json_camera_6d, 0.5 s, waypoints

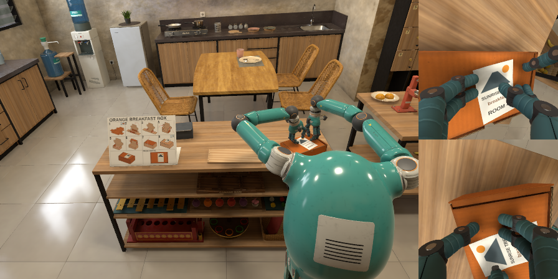R 622 -19 1662, 5 84 55, 28 51 -81, 26, tips 0 -21 145, 12 22 146, -12 22 147. L 540 -5 1629, 41 61 68, 82 -57 1, 28, tips 0 24 145, 12 -22 147, -12 -22 147. Base. Camera 1813, -6 -84 -54
{"right": {"position": [0.622, -0.019, 1.662], "rotation": [0.959, -0.195, 0.208, 0.280, 0.514, -0.811], "gripper": 0.026, "thumb": [0.000, -0.021, 0.145], "index": [0.012, 0.022, 0.146], "middle": [-0.012, 0.022, 0.147]}, "left": {"position": [0.540, -0.005, 1.629], "rotation": [-0.396, -0.555, 0.731, 0.822, -0.569, 0.013], "gripper": 0.028, "thumb": [0.000, 0.024, 0.145], "index": [0.012, -0.022, 0.147], "middle": [-0.012, -0.022, 0.147]}, "base": [0.000, 0.000, 0.000]}

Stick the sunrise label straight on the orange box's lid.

{"right": {"position": [0.625, -0.023, 1.656], "rotation": [0.950, -0.134, 0.281, 0.309, 0.523, -0.794], "gripper": 0.041, "thumb": [0.000, -0.036, 0.148], "index": [0.012, 0.022, 0.146], "middle": [-0.012, 0.022, 0.146]}, "left": {"position": [0.542, -0.003, 1.629], "rotation": [-0.395, -0.548, 0.737, 0.821, -0.570, 0.016], "gripper": 0.027, "thumb": [0.000, 0.023, 0.146], "index": [0.012, -0.019, 0.146], "middle": [-0.012, -0.022, 0.147]}, "base": [0.000, 0.000, 0.000]}
